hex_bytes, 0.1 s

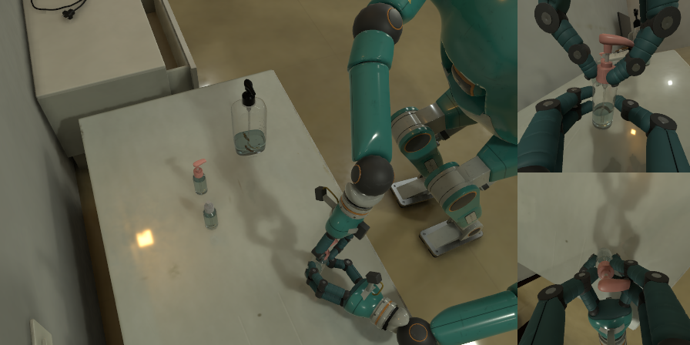R 137 909 447, -26 95 -17, 68 31 66, 10, tips 0 -14 144, 12 16 146, -12 11 146. L 127 954 438, -75 7 66, 64 32 70, 23, tips 0 20 144, 12 -19 147, -12 -20 147. Camera 1455, 0 81 58, 100 0 0

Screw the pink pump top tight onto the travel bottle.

80080080080180184DFFF800800800800800800800800800800800800800800800EF5800800800800800800800800800
